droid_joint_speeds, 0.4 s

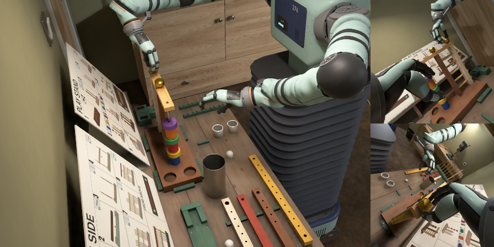R joints 84 33 -52 57 142 -105 -30, 550 -50 307, 0 0 -100, -26 97 0, 30, tips 12 19 104, 18 61 105, 3 61 105. L joints 90 72 -121 141 130 68 -61, 411 132 220, 43 -44 -79, -81 22 -55, 46, tips 13 -10 104, 18 -69 105, 3 -69 105. Torso joints 309. Base. Camera 691 941 882, -18 -75 -64, -95 30 -9

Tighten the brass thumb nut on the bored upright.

[0.01, -0.01, 0.00, -0.02, 0.00, 0.00, -0.01, 0.63, 0.000, 0.000, 0.000, 0.000, 0.000, 0.000, 0.000, 0.000, 0.000, 0.00, 0.01, 0.00, -0.01, 0.00, -0.02, 0.02, 0.42, 0.000, 0.000, 0.000, 0.000, 0.000, 0.000, 0.000, 0.000, 0.000, 0.000, 0.000, 0.000, 0.000]
